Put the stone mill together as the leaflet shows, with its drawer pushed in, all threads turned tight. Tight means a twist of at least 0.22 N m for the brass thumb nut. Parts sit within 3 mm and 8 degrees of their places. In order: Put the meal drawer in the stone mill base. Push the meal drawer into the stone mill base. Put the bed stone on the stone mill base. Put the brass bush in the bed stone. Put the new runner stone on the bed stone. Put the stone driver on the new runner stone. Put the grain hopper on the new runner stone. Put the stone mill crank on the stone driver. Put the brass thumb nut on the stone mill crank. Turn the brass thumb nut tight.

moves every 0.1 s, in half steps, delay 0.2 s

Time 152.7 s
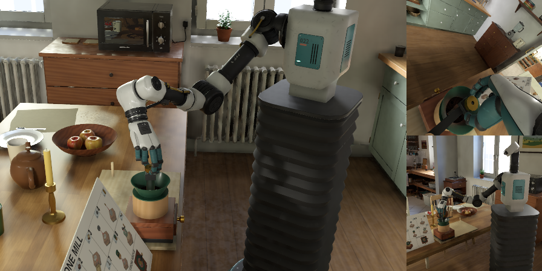C524 R463667555499600499549500413040t515519624i524574625m507575625r490540566l478539560e505636627

R503496498500506500500t501506499i499498500m500498499r500500498l501501499
R503496501500506500500t500503500i500496500m500495500r500500499l501500500
R504496502500506500500i500496500m500496500
R504498502500512500500t500499501i500496501m500496501r500500501
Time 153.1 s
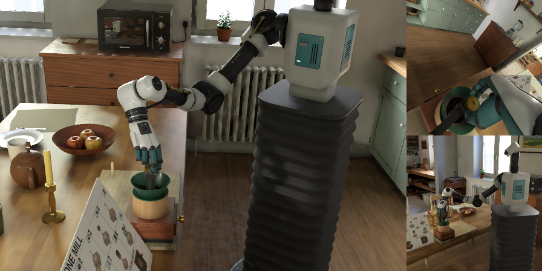C524 R463667555500600500547500412034t515523624i523572625m507572625r490540566l478539559e506636627

R503498501500548500500t500497500i500496500m500502500
R503498501500588500500t501501500i500500499m500499500
R504496502500604500500t501507499i500498499m500497499r500500499l500500499
R503496501498608501500t501513497i499495499m499494498r500500497l500500497
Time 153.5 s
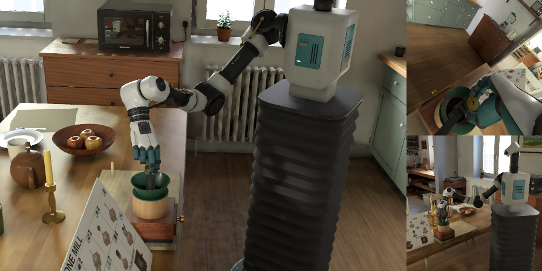C524 R463667554500600500530500405030t515524624i524568626m507569626r490540566l479539560e508639630

R502496499498610501500t501514497i499493499m499492498l501500497
R501496502500608500500t501512497r500500497
R501498502502608499500t501512497i499493498m500492497r500500497l501501497
R501498502503610501500m500492497
